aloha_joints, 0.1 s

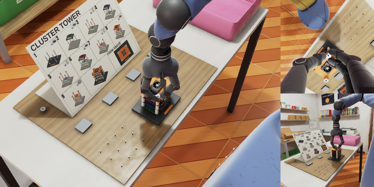R joints 123 23 -106 134 -67 20 145, 503 -17 141, -1 -1 -100, 57 82 -1, 5, tips 0 -14 177, 15 13 178, -15 13 178. Torso joints 554. Camera -79 463 1088, 51 -35 -78, -57 -82 0
[2.151, 0.402, -1.858, 2.337, -1.172, 0.357, 2.531, 0.03, 0.000, -0.014, 0.177, 0.015, 0.013, 0.178, -0.015, 0.013, 0.178, 0.554]

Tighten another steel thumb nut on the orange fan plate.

[2.157, 0.404, -1.853, 2.335, -1.175, 0.367, 2.407, 0.00, 0.000, -0.010, 0.175, 0.015, 0.009, 0.176, -0.015, 0.009, 0.176, 0.554]
